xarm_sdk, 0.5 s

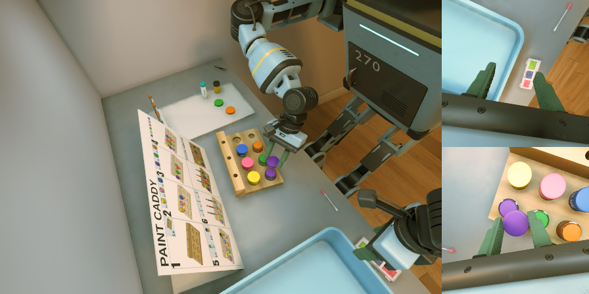R 475 27 69, 38 15 -91, 38 -92 1, 38. L 457 339 169, 2 -14 -99, -98 -20 1, 60. Base. Camera 748 329 683, -20 -56 -80, -90 43 -8
right.set_servo_cartesian([474.8, 26.9, 69.3, 179.4, -24.3, 22.6])
right.set_gripper_position(295)
left.set_servo_cartesian([457.2, 338.7, 169.1, 179.5, -7.9, -78.6])
left.set_gripper_position(465)
base.move(0.0, 0.0, 0.0)

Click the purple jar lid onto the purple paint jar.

right.set_servo_cartesian([481.7, 40.5, 67.3, 179.6, -24.4, 23.6])
right.set_gripper_position(219)
left.set_servo_cartesian([457.4, 338.4, 169.5, 179.4, -7.9, -78.5])
base.move(-0.1, 0.0, 0.0)
